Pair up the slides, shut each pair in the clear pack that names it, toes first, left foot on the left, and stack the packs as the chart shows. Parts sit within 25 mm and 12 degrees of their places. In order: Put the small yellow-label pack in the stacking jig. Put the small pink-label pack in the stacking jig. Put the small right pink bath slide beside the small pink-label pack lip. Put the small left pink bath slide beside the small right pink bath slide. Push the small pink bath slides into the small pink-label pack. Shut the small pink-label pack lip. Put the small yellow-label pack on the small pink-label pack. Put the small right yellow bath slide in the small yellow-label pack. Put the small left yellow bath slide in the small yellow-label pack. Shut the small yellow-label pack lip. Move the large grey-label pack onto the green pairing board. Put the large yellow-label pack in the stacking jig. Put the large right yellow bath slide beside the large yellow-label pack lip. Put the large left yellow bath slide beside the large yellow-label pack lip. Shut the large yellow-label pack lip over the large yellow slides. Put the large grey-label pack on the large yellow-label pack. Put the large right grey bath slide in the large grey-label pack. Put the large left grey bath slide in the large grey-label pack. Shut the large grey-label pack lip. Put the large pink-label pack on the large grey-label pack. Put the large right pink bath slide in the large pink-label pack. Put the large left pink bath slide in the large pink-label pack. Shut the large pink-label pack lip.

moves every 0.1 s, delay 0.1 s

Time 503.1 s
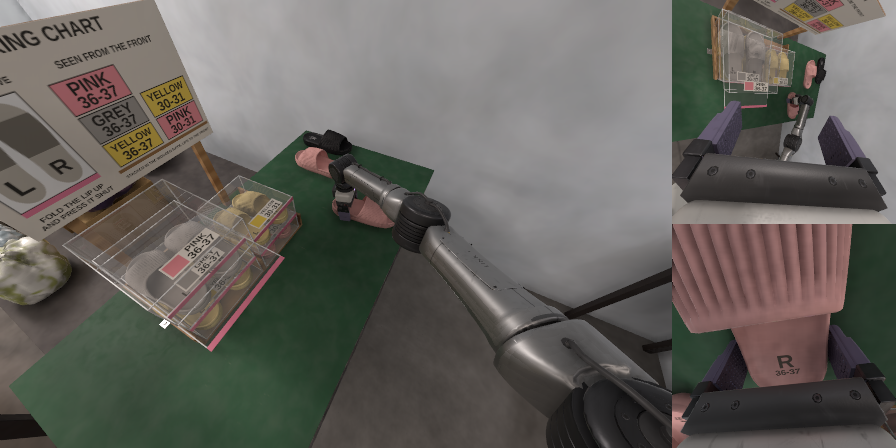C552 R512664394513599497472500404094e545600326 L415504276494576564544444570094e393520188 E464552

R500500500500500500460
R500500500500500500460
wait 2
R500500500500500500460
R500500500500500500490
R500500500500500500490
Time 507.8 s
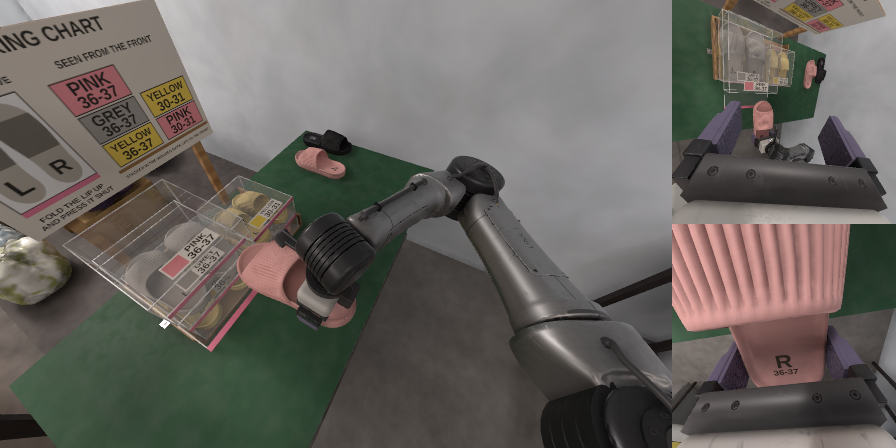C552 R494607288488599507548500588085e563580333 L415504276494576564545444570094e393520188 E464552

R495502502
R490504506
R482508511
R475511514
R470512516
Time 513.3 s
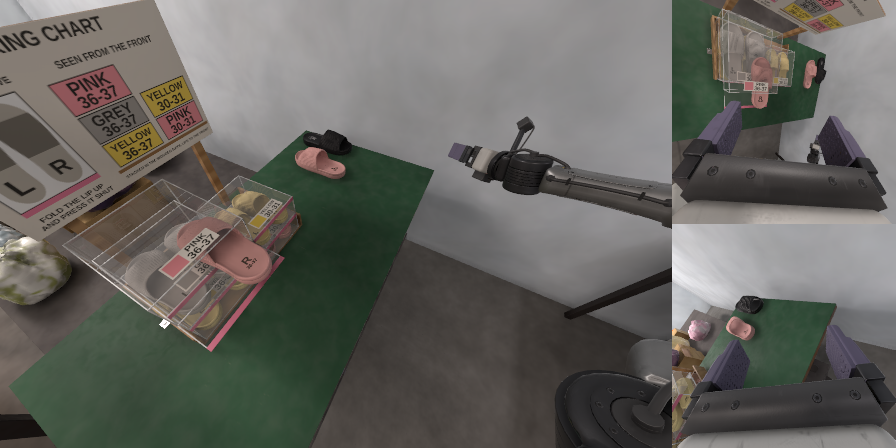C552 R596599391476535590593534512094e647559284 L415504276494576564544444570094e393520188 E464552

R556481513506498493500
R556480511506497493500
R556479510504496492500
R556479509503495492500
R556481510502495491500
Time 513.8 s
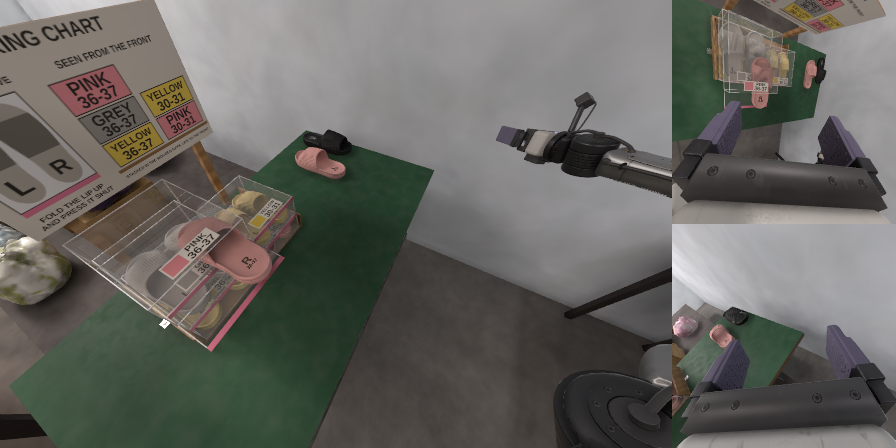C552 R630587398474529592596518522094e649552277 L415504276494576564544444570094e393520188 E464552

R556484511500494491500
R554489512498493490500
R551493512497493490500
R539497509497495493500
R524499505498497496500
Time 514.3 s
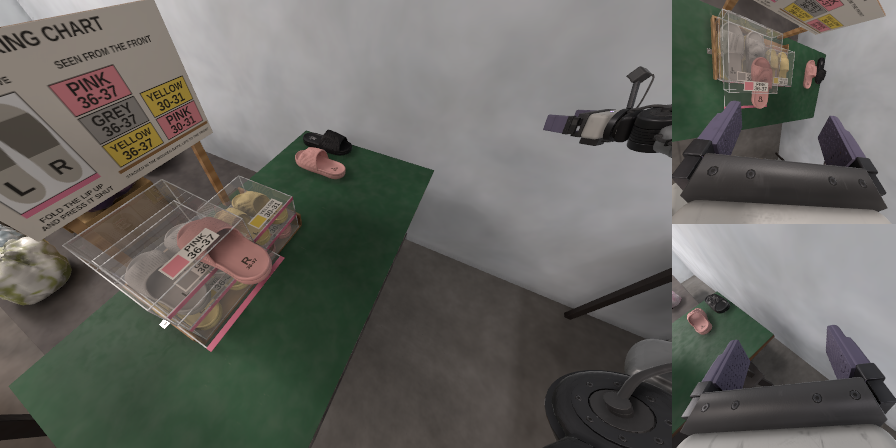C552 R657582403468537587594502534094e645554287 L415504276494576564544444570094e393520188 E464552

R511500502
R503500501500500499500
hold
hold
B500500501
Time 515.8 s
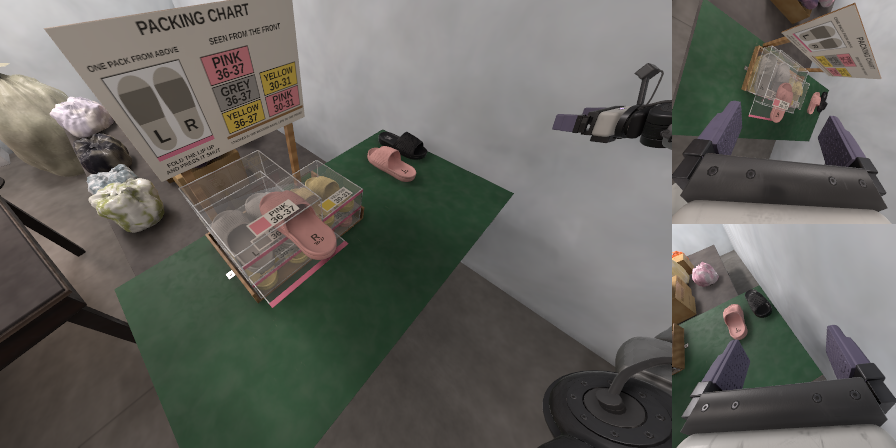C552 R660582404468538587594501535094e646556285 L415504276494576565545444570094e393520192 E464552

B501500572
B500500568
B499500561
B500500552
B501500541
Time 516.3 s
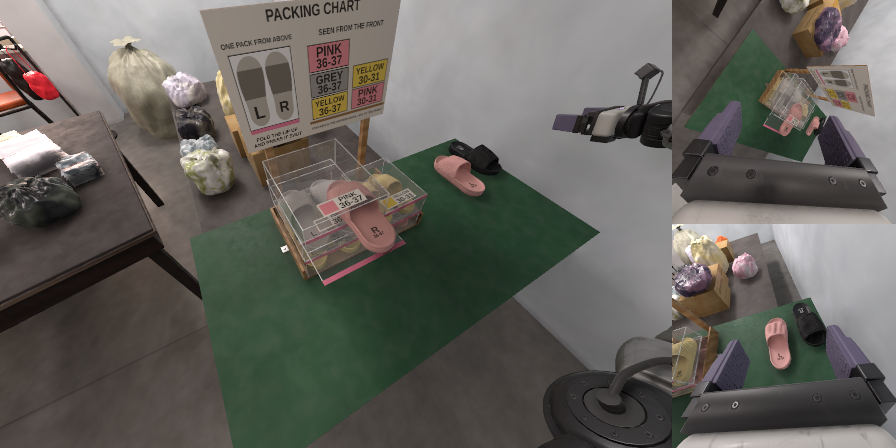C552 R660582404468539587594501535094e644556289 L415504276494576564544444570094e393520188 E464552

B500500529
B499500517
hold
hold
hold
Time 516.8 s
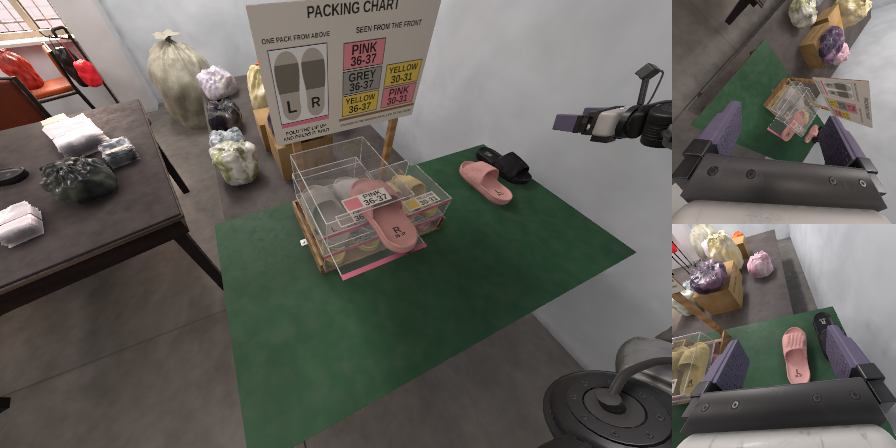C552 R660582404468538587594501535094e644556289 L415504276494576564544444570094e393520188 E464552

hold
hold
hold
hold
hold
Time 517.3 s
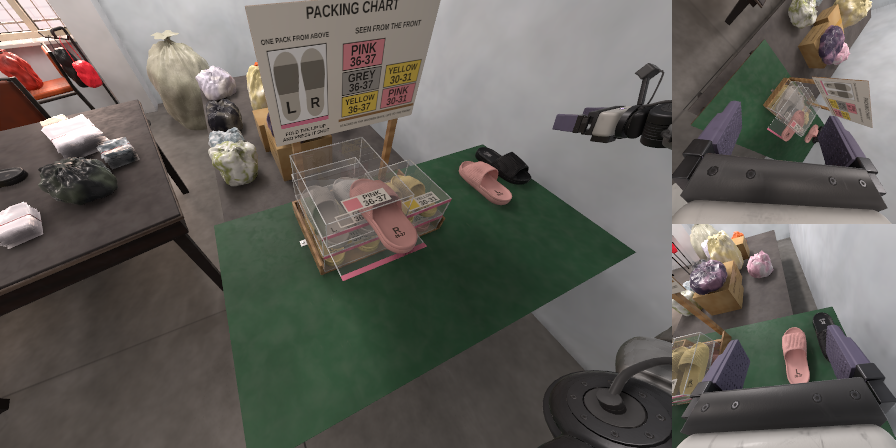C552 R660582404468538587594501535094e644556289 L415504276494576564544444570094e393520188 E464552

R500502500 L500502500
R500507500e500506500 L500507500e500506500
R500512500e500513500 L500512500e500513500
R500517500e500518500 L500517500e501518500
R500520500e500520500 L500520500e500521500
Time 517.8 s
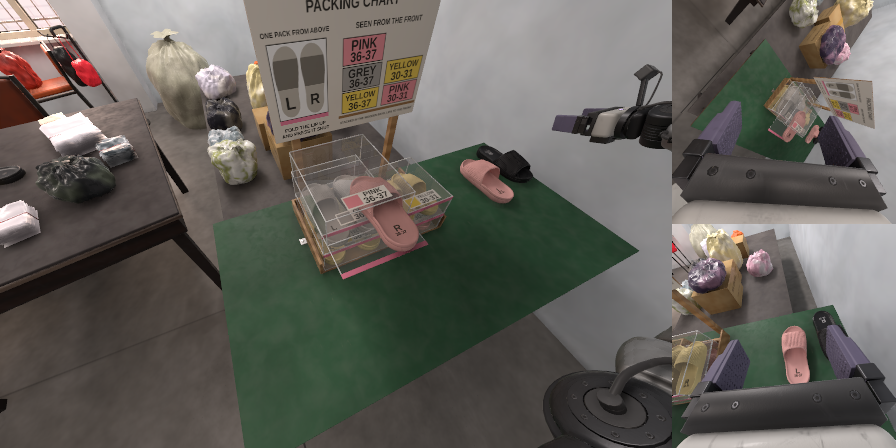C552 R660582404468538587594501535094e644556289 L415504276494576564544444570094e393520188 E464552

R500525500e500522500 L500525500e498523499
R500524500e501522500 L500525500e498522499
R500521500e500520500 L499521500e499521499
R500520500e500519500 L500520500e500520500
R500521500e500520499 L500520500e500520500
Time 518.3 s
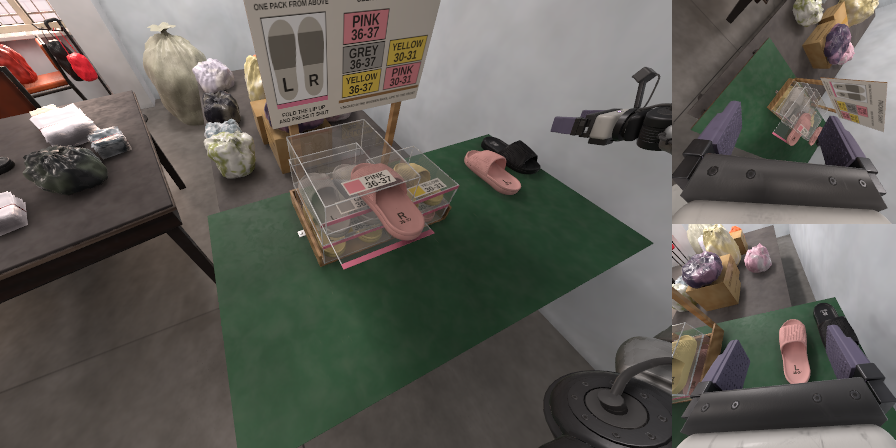C552 R660584404468538587594501535094e644557289 L415506276494576564544444570094e393521188 E464552

R500519500e500520499 L500519500e500520500
R500520500e500520500 L500520500e500520500
R500519500e500519500 L500520500e500520500
R500519500e500519500 L500519500e501519500
R500519500e500520499 L500519500e501520500
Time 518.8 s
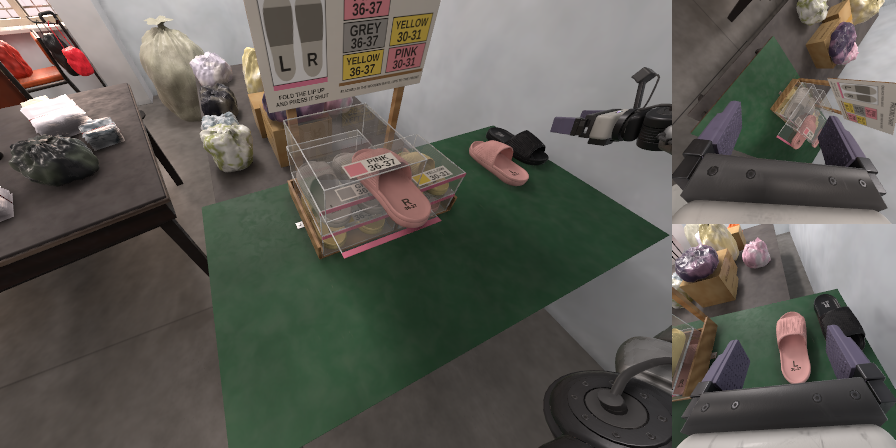C552 R660583404468538587594501535094e644557289 L415505276494576564544444570094e393521188 E464552

R500521500e500521500 L500520500e500521500
R500520500e500521500 L500521500e500521500
R500522500e500521500 L500522500e500522500
R500522500e500522500 L500522500e500522500
R500521500e500522499 L500521500e500521500
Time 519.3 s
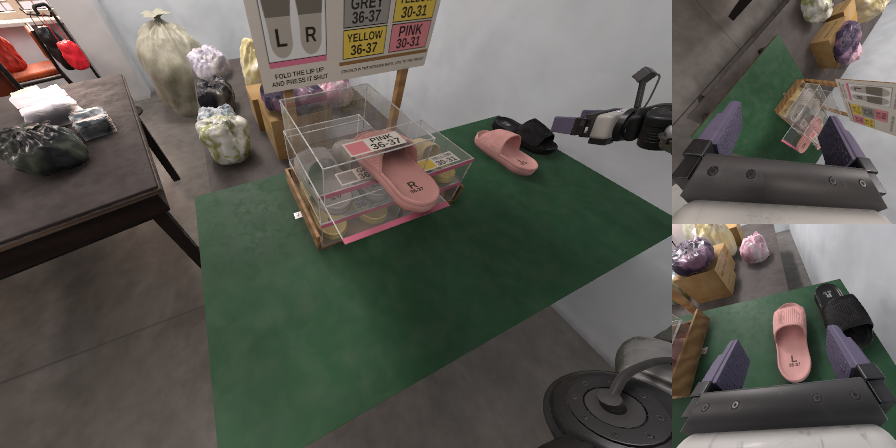C552 R660583404468538587594501535094e644555289 L415505276494576564544444570094e393520188 E464552

R500521500e500521500 L500521500e500521500
R500521500e500520500 L500521500e500521500
R500520500e500520500 L500520500e500520500
R500516500e500519499 L500516500e501518501
R500512500e500516499 L500511500e503515502
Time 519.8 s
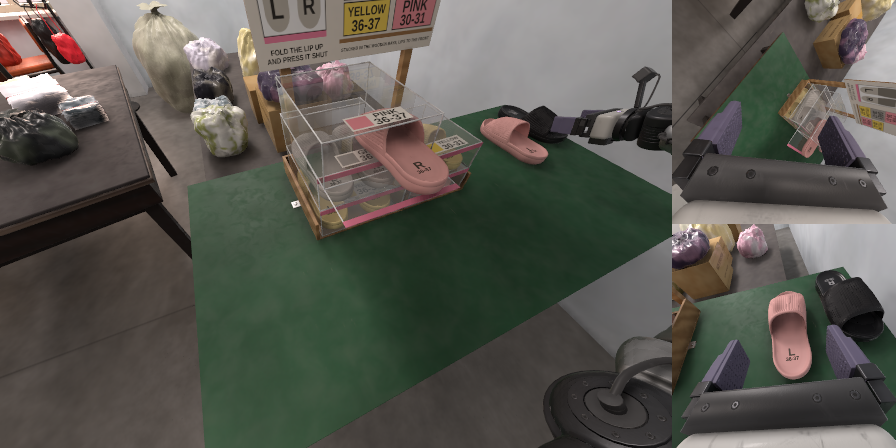C552 R660583404468538587594501535094e644556289 L415505276494576564544444570094e393520188 E464552

R500506500 L500506500
hold
hold
hold
hold
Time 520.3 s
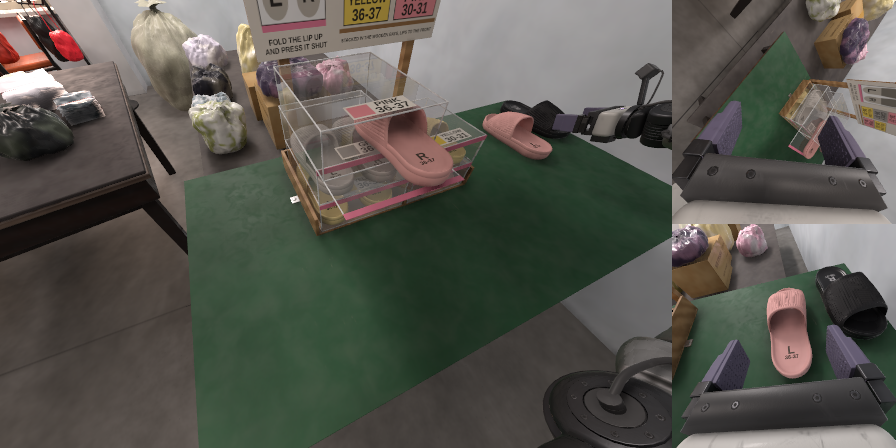C552 R660582404468538587594501535094e644556289 L415504276494576564545444570094e393520188 E464552

hold
R500506502
R499512504
R497520508
R496525510
R496522509
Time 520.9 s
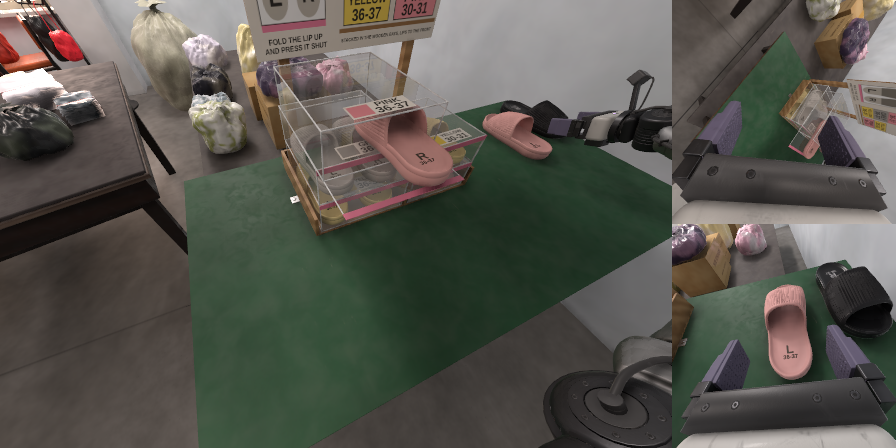C552 R659588407468538587594501535094e642562293 L415504276494576564544444570094e393520188 E464552

R497515506501500500500
R499508503
hold
hold
hold
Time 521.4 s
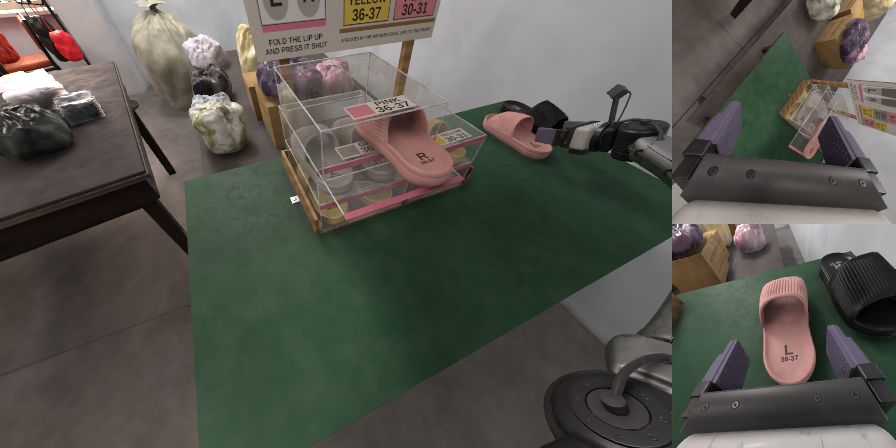C552 R658594409468537587594500535094e641564294 L415504276494576564544444570094e393520188 E464552

R499504502
R499508503
R497515506
R497520508
R496522509499500500500
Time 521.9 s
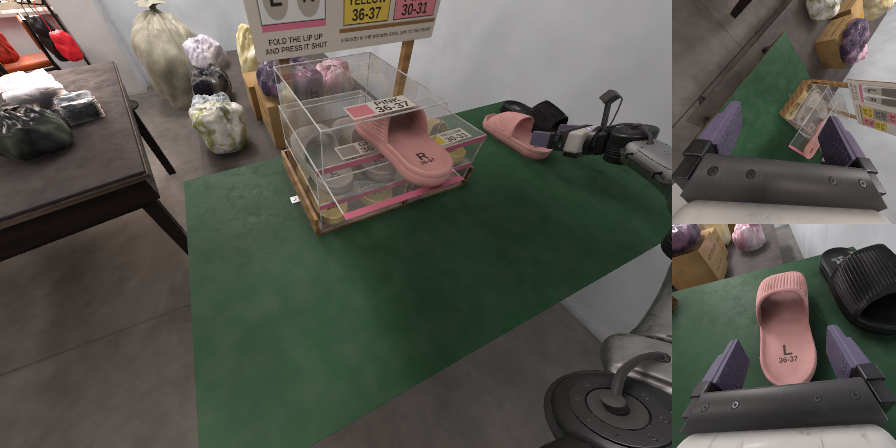C552 R657600411468538587594500535094e639569298 L415504276494576564544444570094e393520188 E464552

R497519508
R497517508
R498515506
R499509503
R500503501
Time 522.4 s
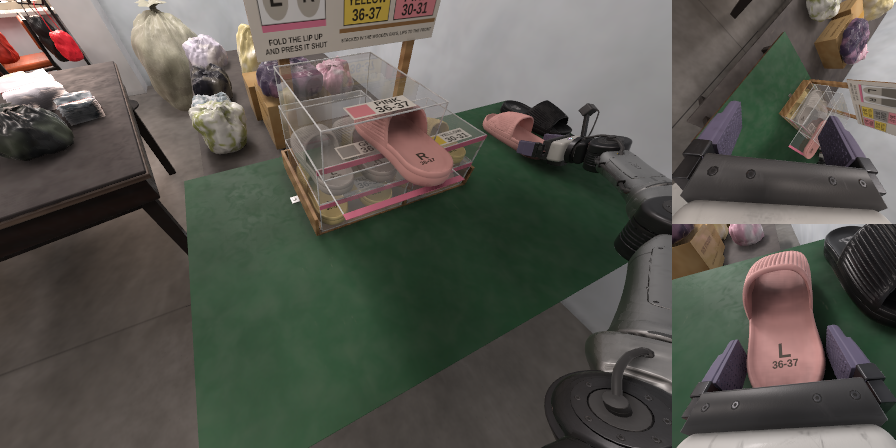C552 R656608415467538586594501535094e634577303 L415504276494576564545444570094e393520188 E464552

hold
R500500500500500500460
R500500500500500500460
R500500500500500500460
hold
hold
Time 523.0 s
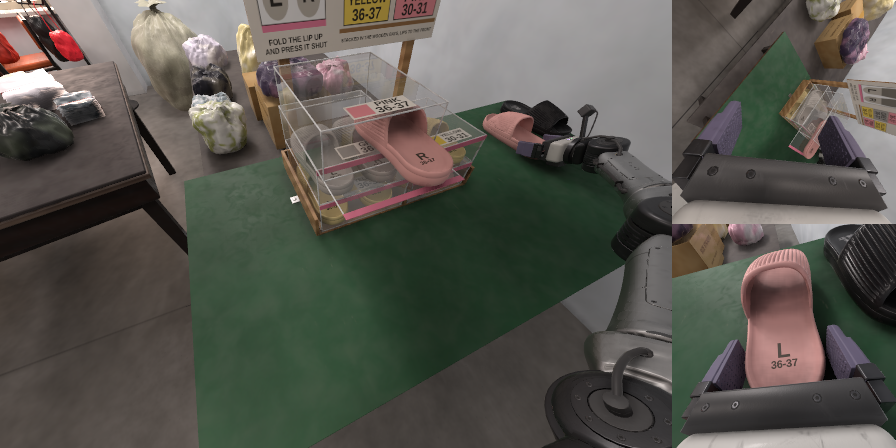C552 R656608415468538587594501535094e634577303 L415504276494576564545444570094e393520188 E464552

R500500500500500500460
R500500500500500500490
R500500500500500500490
R500500500500500500490
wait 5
R500486500
R500472500501499500500
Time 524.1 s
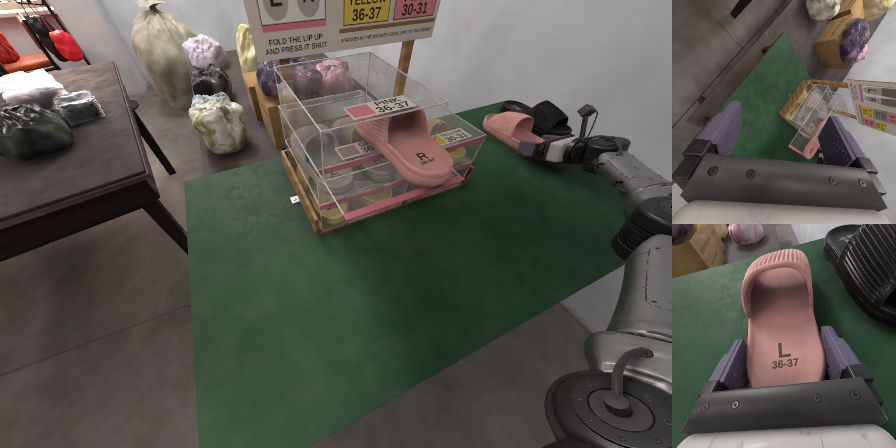C552 R656608415468538586594501535082e634577303 L415504276494576564544444570094e393520188 E464552

R502460501
R501457501
R500464500
R500477500
R499490500
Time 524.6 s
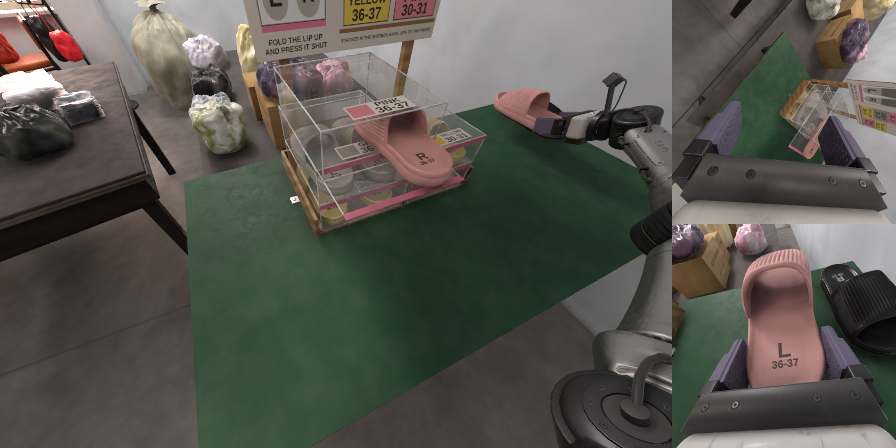C552 R656588415467538586593500536082e636571301 L415504276494576564544444570094e393520188 E464552

hold
R500500501
hold
hold
hold
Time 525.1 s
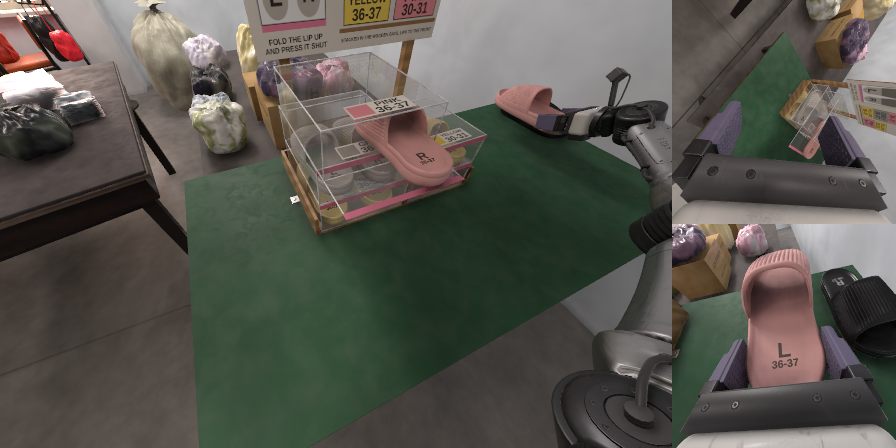C552 R656587415467538586593500536082e636571301 L415504276494576564544444570094e393520188 E464552

B501504497
B503512493
B505521488
B506530483
B507538479
